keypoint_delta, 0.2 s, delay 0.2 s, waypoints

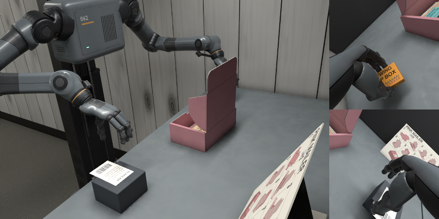R -194 469 829, 15 99 -5, 92 -15 -36, 78, tips 17 -1 124, 28 94 125, 6 94 125, -17 94 121. L 238 550 1376, -5 100 -8, -61 3 79, 47, tips 17 -16 124, 26 -79 125, 6 -80 124, -15 -79 121. Base. Camera 627, -4 43 90, 100 8 0

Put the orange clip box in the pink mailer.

R500500499495500503503500500t500500500i500500500m500500500r500500500 L450468448508499489490500513t501485498i499509499m500503500r500503500 B500500500
